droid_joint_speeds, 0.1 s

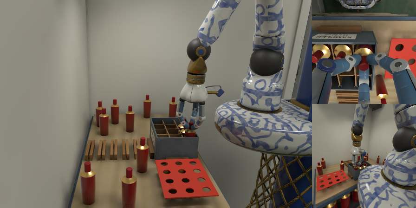R joints -48 17 -36 142 20 26 -65, 336 65 146, 1 -2 -100, 50 87 -1, 10, tips 0 -14 146, 11 7 146, -10 6 146. Torso joints 579. Base. Camera 583 880 485, -14 -94 -31, -99 14 4

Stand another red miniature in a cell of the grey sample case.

[0.27, 0.18, 0.27, 0.03, 0.28, -0.21, -0.28, 1.00, 0.000, 0.000, 0.000, 0.000, 0.000, 0.000, 0.000, 0.000, 0.000, 0.000, 0.000, 0.000, 0.00]
